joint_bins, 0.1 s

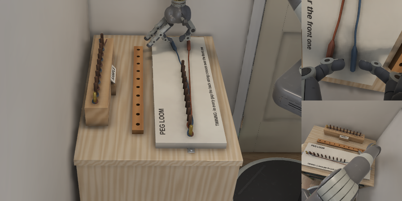R joints 2 39 12 87 -26 65 -60, 672 64 864, 0 0 -100, 59 81 0, 29, tips 0 -27 158, 30 125 157, 0 25 160, -30 122 159. Torso joints 668. Base. Camera -327 1425 1862, 50 -60 -62, -76 -65 2

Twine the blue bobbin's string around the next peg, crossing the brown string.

127 131 128 128 129 124 131 32 128 128 128 128 128 128 128 128 128 128 128 128 128 128 128 128
